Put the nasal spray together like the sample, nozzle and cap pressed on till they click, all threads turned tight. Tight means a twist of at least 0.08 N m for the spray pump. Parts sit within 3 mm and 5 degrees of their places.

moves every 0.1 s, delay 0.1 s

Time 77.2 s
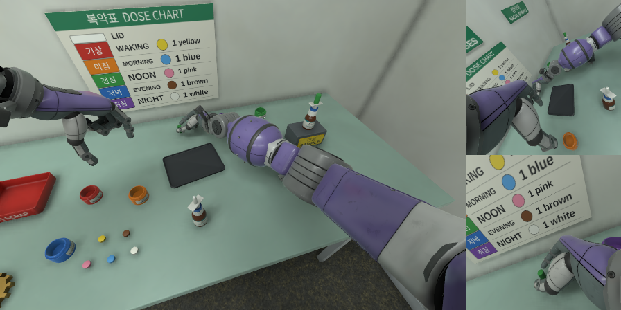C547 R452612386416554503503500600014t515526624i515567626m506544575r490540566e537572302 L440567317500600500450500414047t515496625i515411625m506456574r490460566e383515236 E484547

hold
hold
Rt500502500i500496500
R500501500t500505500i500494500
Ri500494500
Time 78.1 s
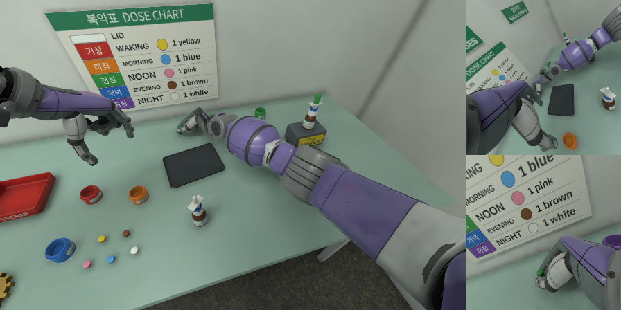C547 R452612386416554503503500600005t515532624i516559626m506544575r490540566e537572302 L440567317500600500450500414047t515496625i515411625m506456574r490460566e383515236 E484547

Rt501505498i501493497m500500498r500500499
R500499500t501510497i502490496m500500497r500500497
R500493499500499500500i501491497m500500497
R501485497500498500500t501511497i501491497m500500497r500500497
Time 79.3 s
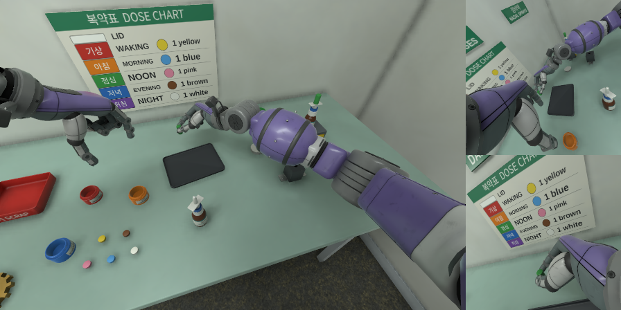C547 R461593360418555482479499598003t515533624i516557625m506544567r490541558e568573299 L440568317500600500450500414047t515496625i515411625m506456574r490460566e383515236 E484547

R516483450500486501500
R517483449500486500500m500501498r500501499
R516482450499487500500
R516482449499486500500
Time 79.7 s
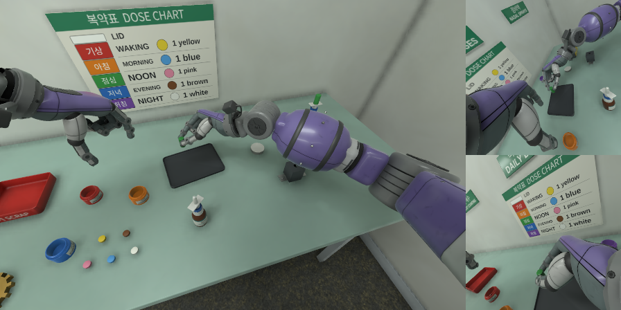C547 R469586339423554468461499592004t515533624i516557625m506545563r490543556e582570295 L440568317500600500450500414047t515496625i515411625m506456574r490460566e383515236 E484547

R515484451499486501500
R515485452500487501500
R514487455500488500500e523488491
R513491459499489500500e519488492
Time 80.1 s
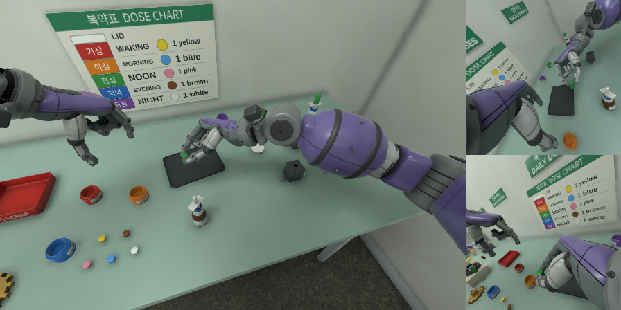C547 R475580318429554454445499584004t515533624i516557625m506546563r490543556e593566290 L440568317500600500450500414047t515496625i515411625m506456574r490460566e383515236 E484547

R511495465499490500500
R509501471499492501500
R506506481500494501500
R503509490500496500500
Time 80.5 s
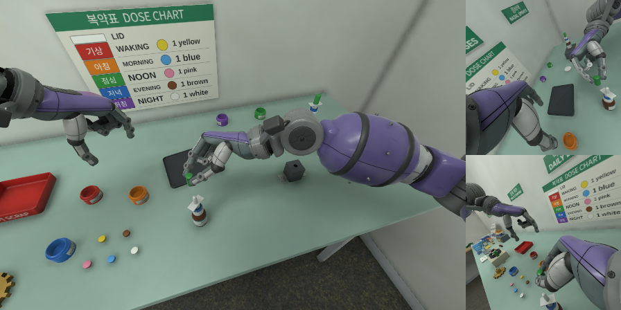C547 R480579304435553445435500576004t515533624i516557625m506546563r490543556e598564287 L440568317500600500450500414047t515496625i515411625m506456574r490460566e383515236 E484547

R501507496
R500505498499499500500
R500503499
hold
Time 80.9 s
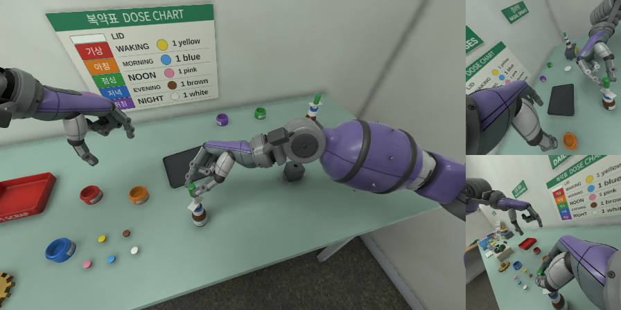C547 R481581302437553444433500574004t515533624i516557625m506546563r490543556e598564286 L440568317500600500450500414047t515496625i515411625m506456574r490460566e383515236 E484547

R500501500
hold
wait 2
R500501499501500500500
R501502499502500500500
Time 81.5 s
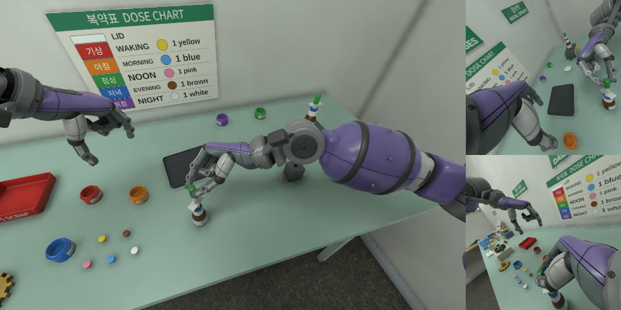C547 R481582302437553444433500574004t515533624i516557625m506546563r490543556e598564286 L440568317500600500450500414047t515496625i515411625m506456574r490460566e383515236 E484547

R501503499
R500504500
R500506500
R500509500
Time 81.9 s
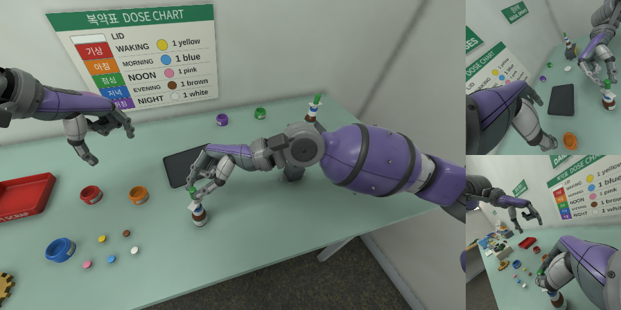C547 R481584301437554444433499574004t515533624i516557625m506546563r490543556e598565286 L440568317500600500450500414047t515496625i515411625m506456574r490460566e383515236 E484547

R500511500
R499512501
R500510501
R500508500
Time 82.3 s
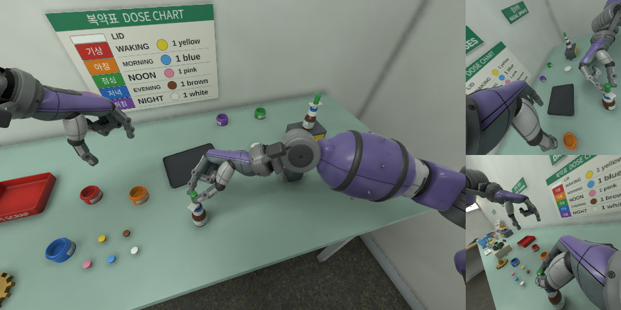C547 R481588302437554444433499574004t515533624i516557625m506546563r490543556e598567285 L440568317500600500450500414047t515496625i515411625m506456574r490460566e383515236 E484547

hold
hold
hold
R500500500500499500500t500505499i501495499
R500500500500498500500t500501500i500499500
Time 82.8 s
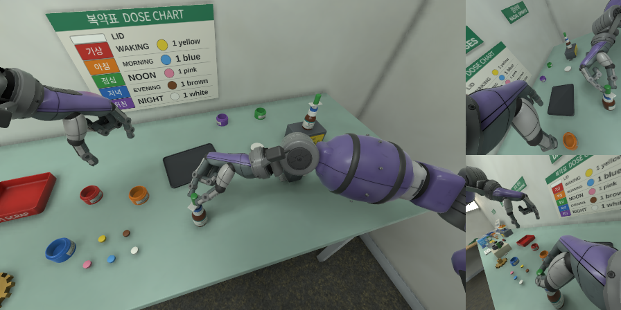C547 R481589302437554444433499574004t515533624i516558625m506546563r490543556e598567284 L440568317500600500450500414047t515496625i515411625m506456574r490460566e383515236 E484547

R500500500500499500500t500499500i500501500
R500499500500501500500t500498500i500501500
R500496500501502498500t500498500i500502500
R500493500503501497500t500497500i499503500
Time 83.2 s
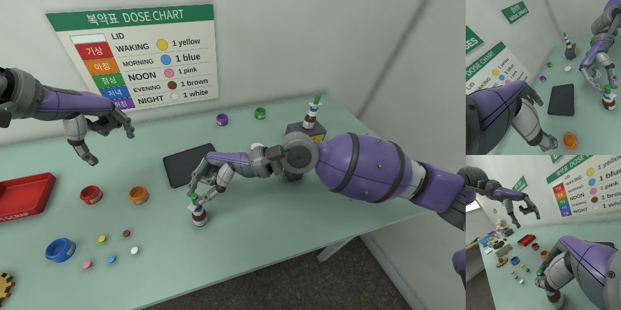C547 R481589302437554444433499574007t515531624i516559626m506545563r490543556e598567285 L440568317500600500450500414047t515496625i515411625m506456574r490460566e383515236 E484547

R499493499505500494500t500492500i499510500m500498503r500498504
R499493498507499491500t500494500m500499504r500499505
R499493498510500488500m500499507r500499505
R499492497512500487500i500502499r500499505
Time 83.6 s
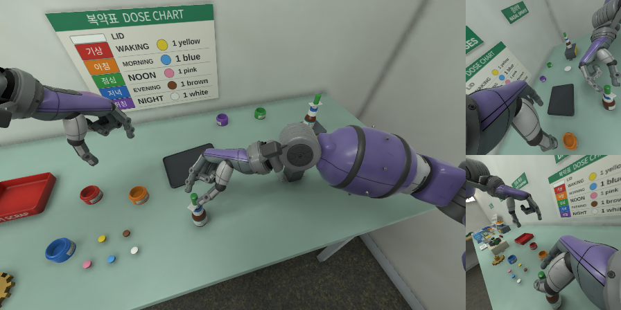C547 R481586301444565449433499574017t515524624i515569626m506544566r490542560e596564288 L440568317500600500450500414047t515496625i515411625m506456574r490460566e383515236 E484547

R500492496512500487500m500500502r500499505
R500492496512500487500m500500502r500499504
R499493497512500486500m500500502
R499494498512500486500
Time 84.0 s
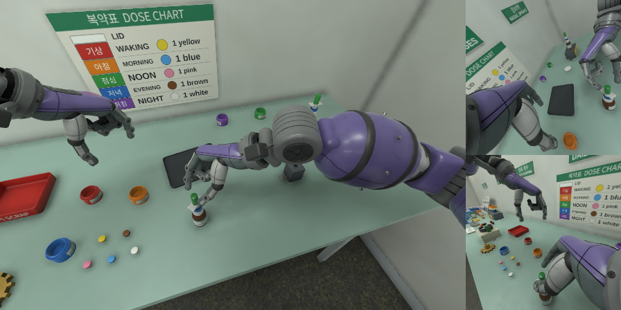C547 R481584300457582463433499574018t515524624i515570625m506544571r490540566e591562294 L440568317500600500450500414047t515496625i515411625m506456574r490460566e383515236 E484547

R498495499512500486500m500500502e478491520
R497496500512500486500m500500502
R496496500512500487500m500500502
R496496499512500487500
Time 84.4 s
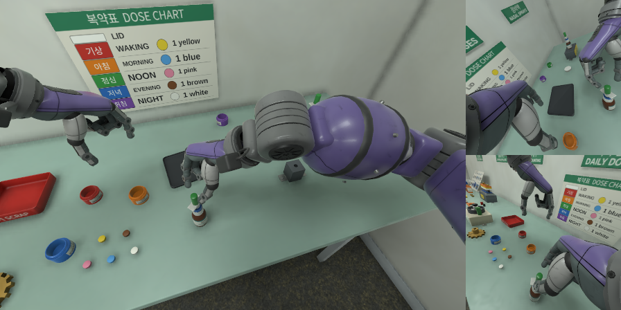C547 R481582301473593476433500574018t515524624i515570625m506543573r490540566e584559300 L440568317500600500450500414047t515496625i515411625m506456574r490460566e383515236 E484547

R498497496511500488500
R500497493509500489500
R504498490508500490500
R506499490507500492500
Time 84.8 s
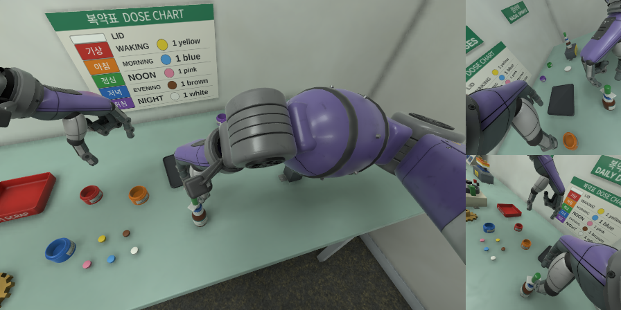C547 R481581299491599493433499574018t515524624i515570625m506543574r490540566e570556307 L440568317500600500450500414047t515496625i515411625m506456574r490460566e383515236 E484547

R505500491505500494500
R503501494503500495500
R502501496502500497500
R502501497
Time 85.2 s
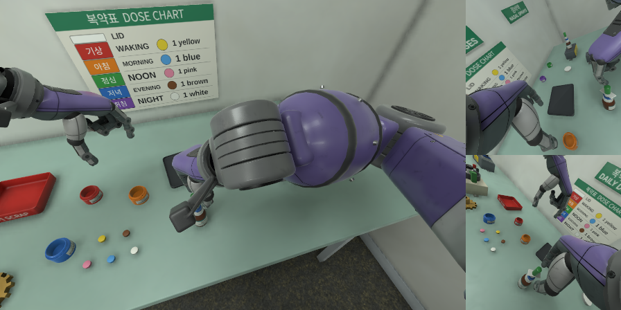C547 R483581297499600499433500574018t515524624i515570625m506543574r490540566e567555309 L440568317500600500450500414047t515496625i515411625m506456574r490460566e383515236 E484547

hold
hold
hold
R499504501
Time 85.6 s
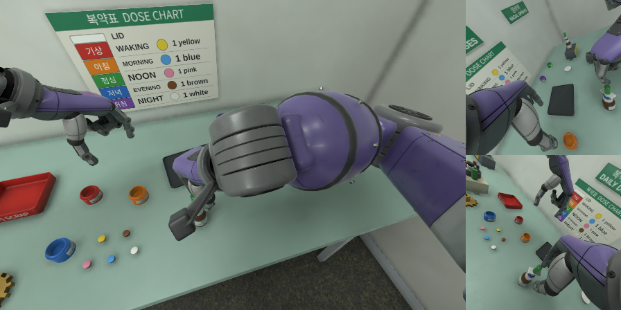C547 R484581296500600500433500574018t515524624i515570625m506543574r490540566e566555309 L440568317500600500450500414047t515496625i515411625m506456574r490460566e383515236 E484547

R499509501
R500511501
R500510501
R501509501
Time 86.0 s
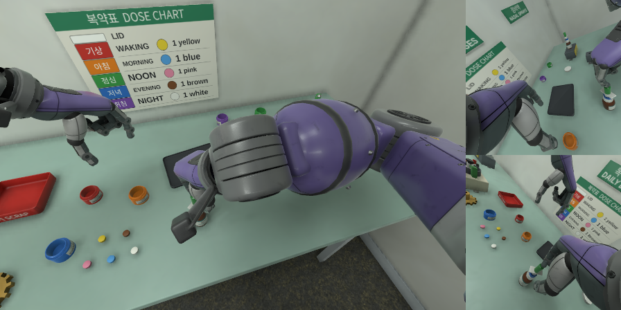C547 R483584297499600501433499574018t515524624i515569624m506543574r490540566e567557308 L440568317500600500450500414047t515496625i515411625m506456574r490460566e383515236 E484547

R502511500
R503512500i499502502
R503513500i499503502
hold
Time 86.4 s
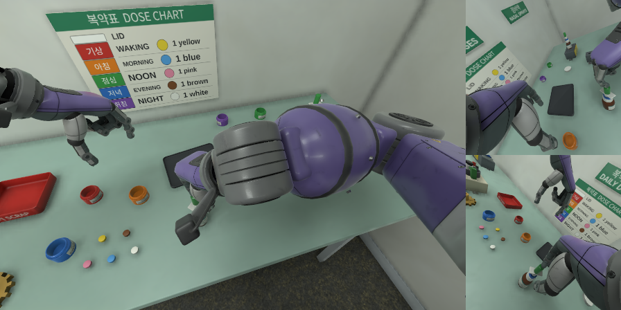C547 R483585297497600502433497574017t515524624i515567625m506543574r490540566e568558307 L440568317500600500450500414047t515496625i515411625m506456574r490460566e383515237 E484547

R502512499i499504502
R501504499i499505502e496496503
R501494498 Le501496500
R500486499
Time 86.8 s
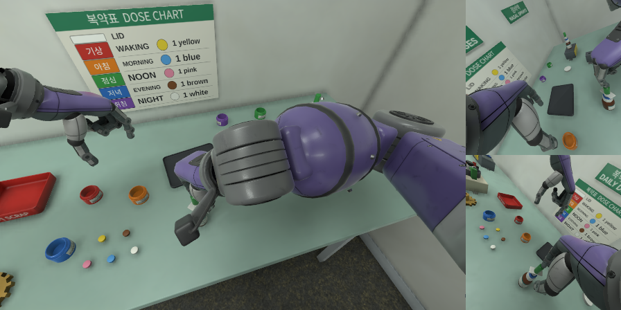C547 R484584296499600501433499574019t515523624i515571626m506543574r490540566e567556308 L440568317500600500450500414047t515496625i515411625m506456574r490460566e383514236 E484547

R499480500i500501500
R500487499i500498499
hold
Ri500498499
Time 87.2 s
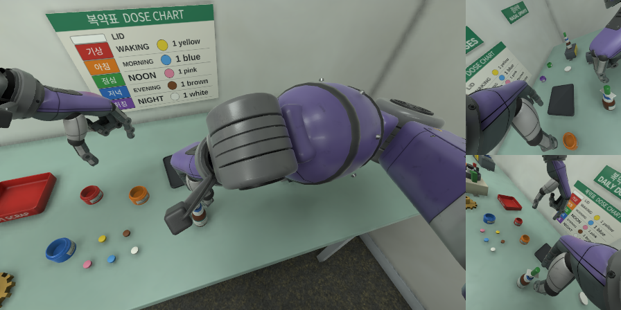C547 R484579296500600500433500574019t515524624i515571626m506544574r490540566e566553310 L440568317500600500450500414047t515496625i515411625m506456574r490460566e383514236 E484547

hold
R499499501t500498500i500502500
R499492506500503500500t500492500i500508500
R500484512500506500500t500487500i500514500
R503474518500509500500t500484500i500517500e500474507
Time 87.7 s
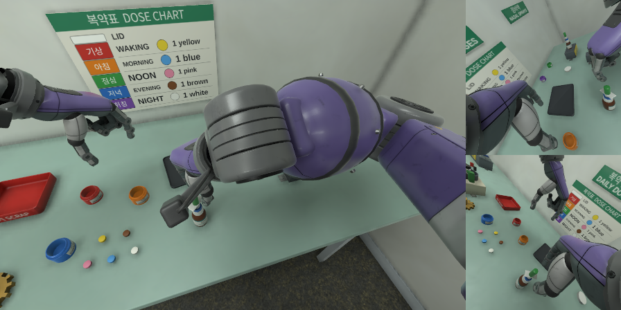C547 R483575299500600500436500577029t515516624i515578625m506544574r490540566e565551310 L440568317500600500450500414047t515496625i515411625m506456574r490460566e383514236 E484547

R508468522500511500500t500483500i500517500e505463507
R517463524500514500500e514454503
R527462524500516500500e526452497
R536467526500518500500e533459490
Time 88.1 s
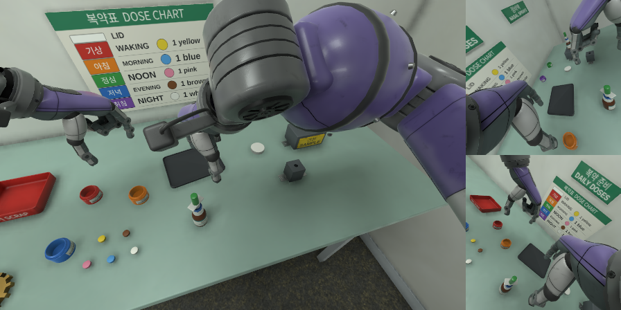C547 R490561308500600500452500588054t515500625i515594626m506544574r490540566e571533312 L440567317500600500450500414047t515496625i515411625m506456574r490460566e383514236 E484547

R541475529500519500500e537469485
R541486532500518499500e537484484
R541495536500518499500e533497484
R539504538500518500500e527506485
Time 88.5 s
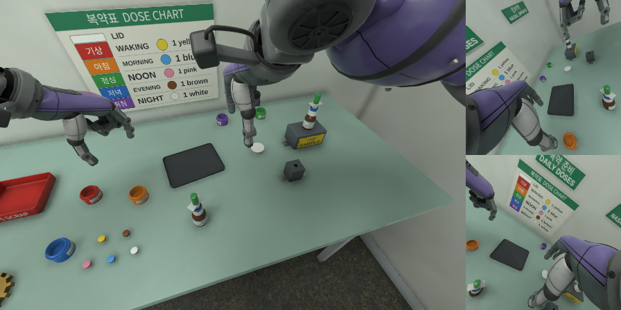C547 R507553321500600500477500597055t515499624i515594626m506544574r490540566e586525305 L440567317500600500450500414047t515496625i515411625m506456574r490460566e383514236 E484547

R537511539500518500500e524508486
R532516534500516499500e518509489
R527519529501514499500e514509491
R522521523501512500500
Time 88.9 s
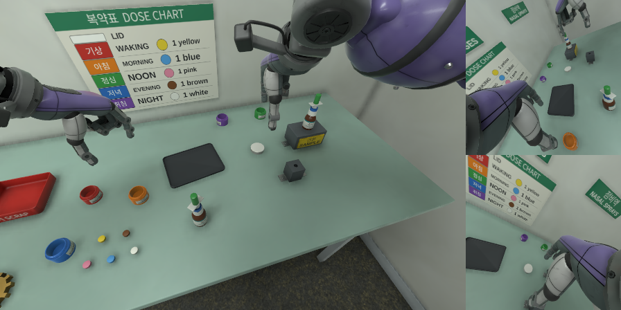C547 R521559336500600500500500600055t515499624i515594626m506544574r490540566e594529300 L440567317500600500450500414047t515496625i515411625m506456574r490460566e383514236 E484547

R518520518500510500500
R514517514500508500500
R510513511501506499500
R505508506501504499500
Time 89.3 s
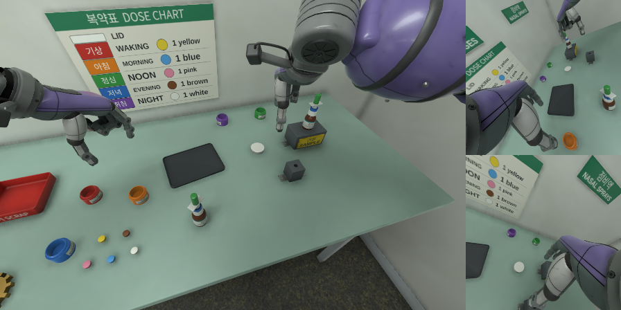C547 R527567342500600500513500599055t515499624i515594626m506544574r490540566e596532298 L440567317500600500450500414047t515496625i515411625m506456574r490460566e383514236 E484547

hold
R500500500500500500500
hold
hold
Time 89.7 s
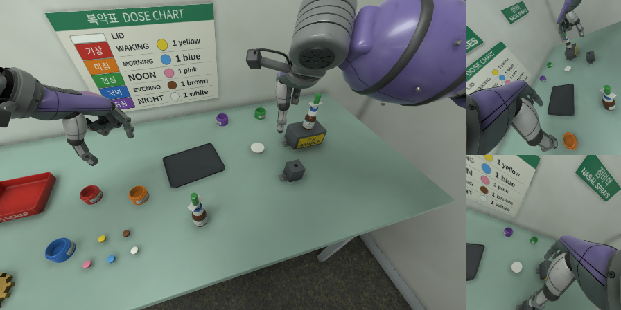C547 R528567343501600500514500599055t515499624i515594626m506544574r490540566e596532298 L440567317500600500450500414047t515496625i515411625m506456574r490460566e383514236 E484547

hold
hold
hold
hold
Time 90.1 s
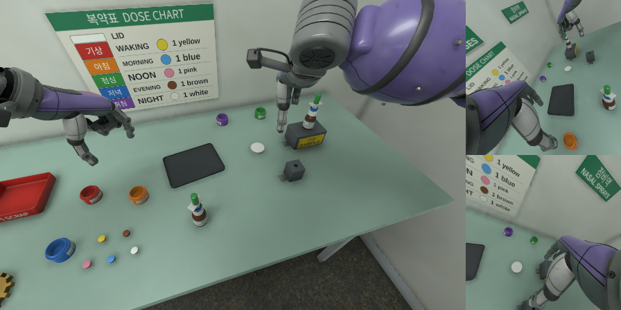C547 R528567343501600500514500599055t515499624i515594626m506544574r490540566e596532298 L440567317500600500450500414047t515496625i515411625m506456574r490460566e383514236 E484547

hold
hold
hold
hold
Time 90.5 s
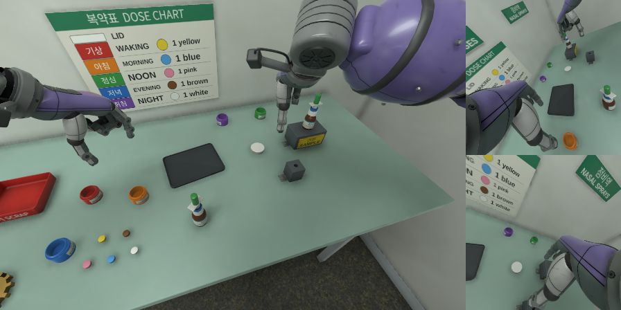C547 R528567343501600500514500599055t515499624i515594626m506544574r490540566e596532298 L440567317500600500450500414047t515496625i515411625m506456574r490460566e383514236 E484547

done
